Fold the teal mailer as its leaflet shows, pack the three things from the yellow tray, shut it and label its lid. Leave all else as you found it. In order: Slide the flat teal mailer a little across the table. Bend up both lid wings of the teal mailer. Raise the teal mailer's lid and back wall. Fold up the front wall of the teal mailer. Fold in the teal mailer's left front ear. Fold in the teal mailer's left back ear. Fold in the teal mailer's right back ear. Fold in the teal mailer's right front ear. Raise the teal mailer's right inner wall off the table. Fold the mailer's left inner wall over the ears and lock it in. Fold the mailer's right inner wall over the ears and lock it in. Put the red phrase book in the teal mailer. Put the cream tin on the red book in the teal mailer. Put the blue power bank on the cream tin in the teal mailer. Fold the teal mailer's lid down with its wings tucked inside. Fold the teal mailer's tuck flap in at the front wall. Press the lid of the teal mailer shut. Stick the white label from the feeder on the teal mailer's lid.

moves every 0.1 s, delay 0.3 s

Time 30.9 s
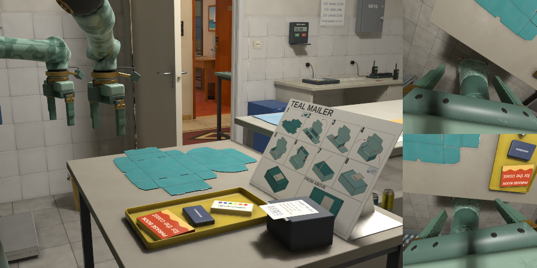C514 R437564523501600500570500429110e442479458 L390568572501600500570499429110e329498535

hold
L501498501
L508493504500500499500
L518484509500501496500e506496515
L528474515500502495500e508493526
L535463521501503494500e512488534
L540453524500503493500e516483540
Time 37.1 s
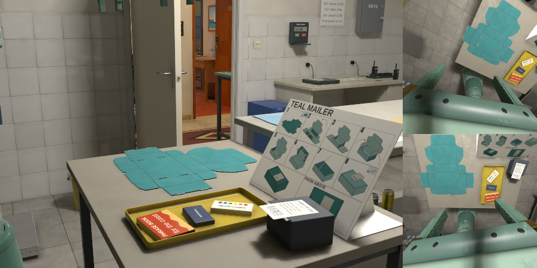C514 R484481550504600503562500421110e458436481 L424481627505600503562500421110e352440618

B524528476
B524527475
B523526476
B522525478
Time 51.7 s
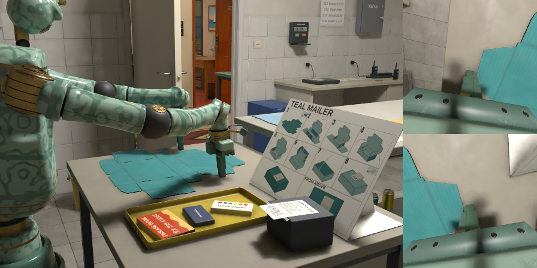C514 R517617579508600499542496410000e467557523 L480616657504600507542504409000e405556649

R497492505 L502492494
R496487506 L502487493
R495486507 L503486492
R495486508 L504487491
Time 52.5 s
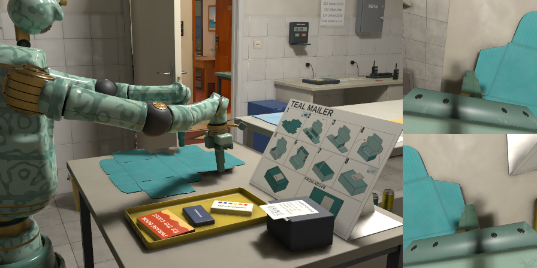C514 R516611580508600499542495409000e468554523 L481610655504600507543505410000e406554650

R504509489 L495508510
R504507490 L495507509
R502510493 L496511506
R500514498 L498515502
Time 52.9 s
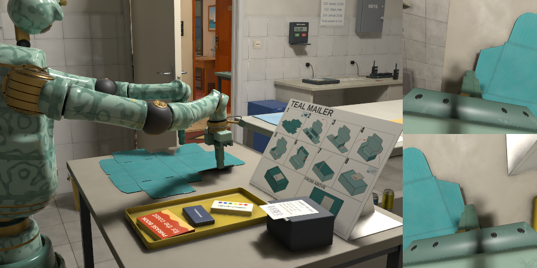C514 R517611579508600500542496410000e469555521 L480610656504600506542504410000e405555651

R500511499 L500510500
hold
hold
R499499500
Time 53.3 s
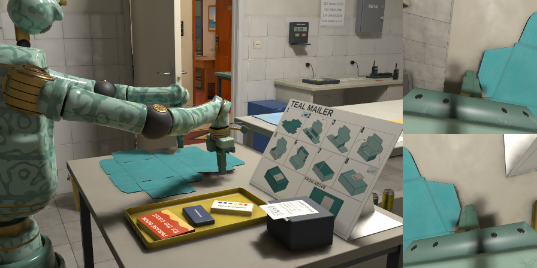C514 R517616577507600500542497410000e468557521 L479616658505600506542503409000e404557651

L499500500
hold
R499500503 L500500498
R497501508 L502501494
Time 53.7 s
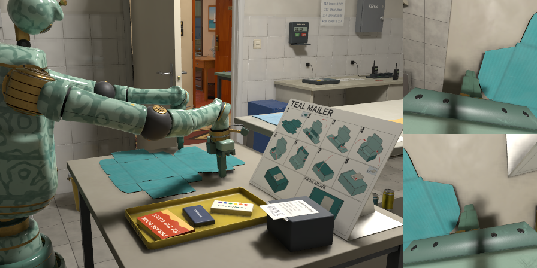C514 R517616577508600500542497410000e468557521 L479616658505600506542503409000e404557651

R496497510 L503498492
R496491507 L503491493
R496487506 L503486493
R495485508 L504485491
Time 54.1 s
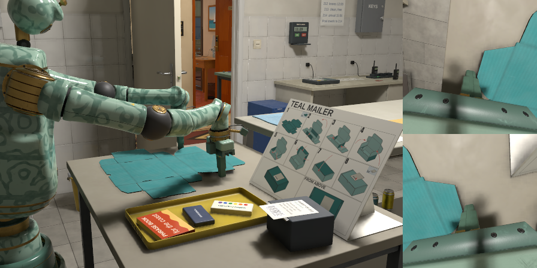C514 R517617579508600500543497410000e467557523 L480616657505600506542503409000e405557650

R495486510 L504486489
R494487512 L505487488
R493489513 L506489486
R492491514 L507491485
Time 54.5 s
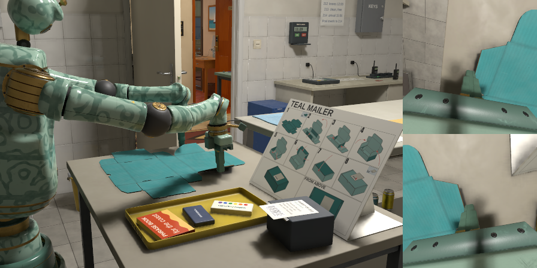C514 R516611581508600499542496409000e468555524 L481611655504600506543504410000e406554649

R491495517 L508494483
R490500519 L509499481
R490502521500499501500 L510502479
R490502520 L509502479
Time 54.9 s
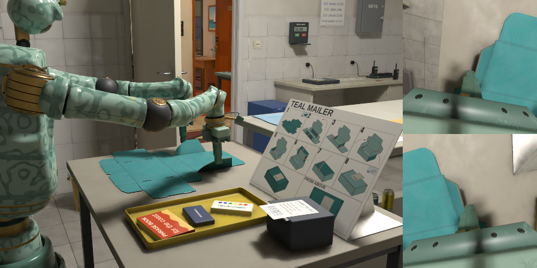C514 R514606586508600500542496409000e467552528 L483606650505600506543504410000e408552646

R495501509 L504501490
R504501489 L494501510
R512500473 L487500526
R515500467 L484500533e484502528
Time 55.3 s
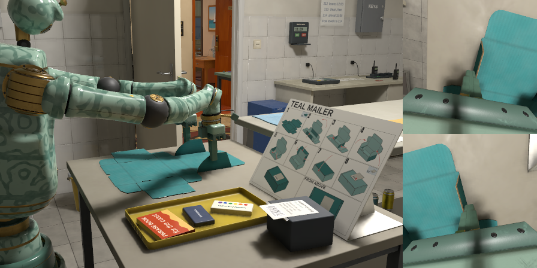C514 R510607594507600499543496410000e464552535 L487606642504600506542503409000e412551640

R506496470501500500500e511501466 L487496525494500498500
R490489477502500499500 L493491510484500494500
R473483483502500499540 L497487498474500491500
R459479485502500499540 L498483495468501490500
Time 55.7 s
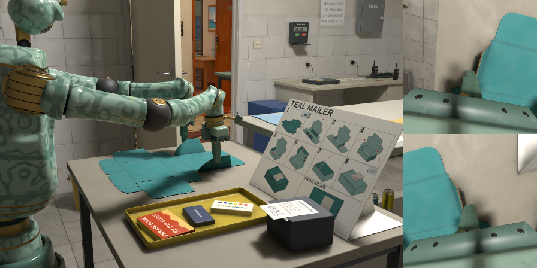C514 R515607583507600500543497410000e469553522 L482607653505600505542502409000e405553651

R449482492502500500540 L499487495468501489536
R445490506501500501540 L500495495472501489500
R444496520500500501540 L499502497480500492500
R444500528500500501520 L500502499490500496500
